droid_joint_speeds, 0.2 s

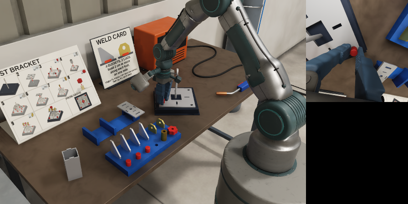R joints -9 40 102 4 38 -16, 576 96 880, 0 4 -100, -38 93 4, 18. Torso joints 187. Base. Camera -409 708 1640, 72 -42 -55, -49 -87 1

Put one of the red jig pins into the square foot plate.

[0.01, 0.07, 0.02, 0.01, -0.09, -0.02, 1.00, 0.000, 0.000, 0.000, 0.00]
